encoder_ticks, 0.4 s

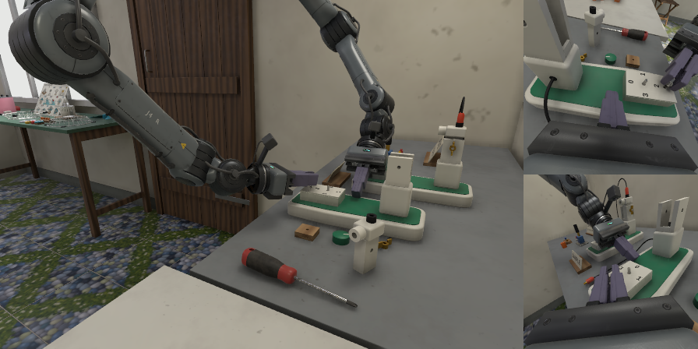R joints 5 27 -85 75 31 24 -152, 281 26 882, 57 80 -17, 81 -58 -1, 8. L joints 35 34 -87 66 -24 26 -161, 382 70 852, 0 -82 -57, -100 1 -1, 0. Torso joints 640. Base. Camera 530 -627 1127, -48 82 -32, 87 50 -2
2102,2357,1085,2896,2405,2316,315,8,2449,2430,1054,2802,1770,2342,213,0,640,0,0,2048

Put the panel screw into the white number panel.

2102,2359,1084,2898,2403,2311,315,0,2448,2430,1052,2803,1770,2336,214,0,639,0,0,2048
